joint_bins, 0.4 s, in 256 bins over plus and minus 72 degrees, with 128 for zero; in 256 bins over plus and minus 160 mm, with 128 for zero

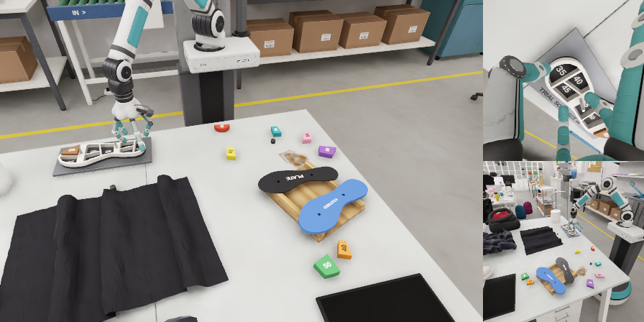R joints 43 36 101 0 42 51, 456 -373 98, 0 0 -100, -7 -100 0, 66, tips 0 -41 146, 113 -37 129, 24 33 146, -24 33 146, -113 -36 129. Torso joints 715. Base. Camera 1434 -246 765, -72 22 -66, 27 96 2

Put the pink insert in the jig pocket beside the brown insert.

106 115 150 127 118 160 106 128 128 128 128 128 128 128 128 128 128 128 128 128 128 128 128 128 128 128
